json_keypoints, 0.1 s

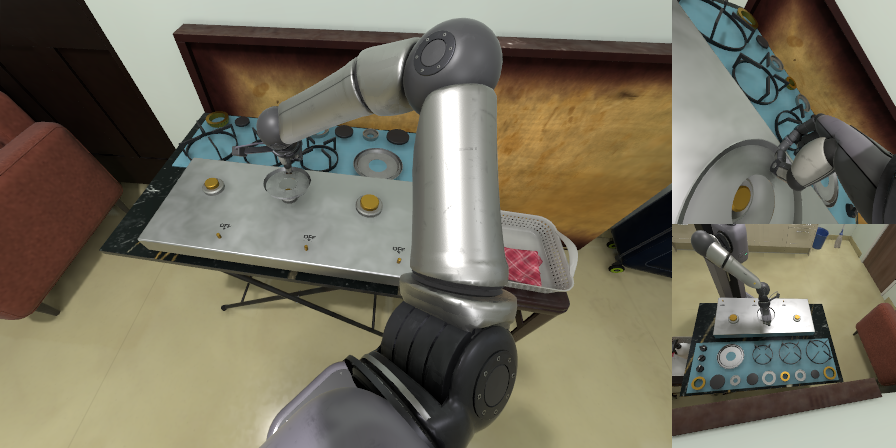R 555 -277 827, -4 4 -100, 74 -67 -6, 0, tips 14 34 91, 16 45 92, 6 38 53, -8 36 47. Base. Head -40 55. Camera 106 -48 1293, 44 -37 -82, -64 -77 0
{"arm": {"points": [560.0, -281.5, 947.1, 548.0, -270.0, 827.9, 562.9, -283.3, 826.8], "thumb": [14.4, 34.5, 90.8], "index": [15.6, 45.0, 92.3], "middle": [5.7, 37.8, 52.8], "ring": [-8.4, 35.7, 46.6]}, "base": [0.0, 0.0, 0.000], "head": [-0.698, 0.960]}

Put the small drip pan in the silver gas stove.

{"arm": {"points": [560.0, -282.8, 947.9, 547.8, -270.9, 828.7, 563.0, -284.6, 827.5], "thumb": [18.4, 53.8, 76.2], "index": [20.6, 25.7, 76.7], "middle": [5.7, 37.3, 53.4], "ring": [-8.3, 35.8, 46.5]}, "base": [-0.2, 0.1, 0.000], "head": [-0.696, 0.960]}
